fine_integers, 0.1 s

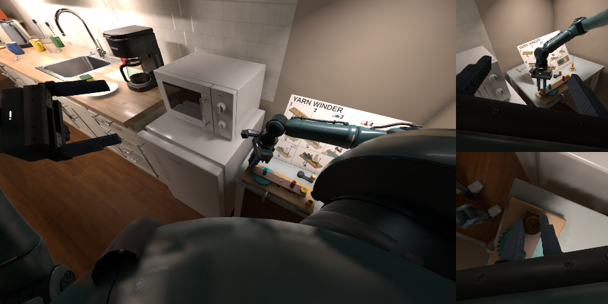R 401 -308 902, 12 26 -96, 91 -40 0, 22. L 413 51 1260, -2 -100 -7, -92 4 -38, 110. Base. Head -28 49. Camera 99 -36 1419, 59 -31 -75, -46 -89 0
40131,-30833,90157,-24813,-16171,-3727,2205,41296,5108,125975,10231,-15563,14326,11000,0,0,0,-4804,8490

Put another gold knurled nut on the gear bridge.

40444,-30884,89657,-24807,-16174,-3732,0,41300,5105,125976,10231,-15564,14330,11000,0,-2,0,-4803,8486
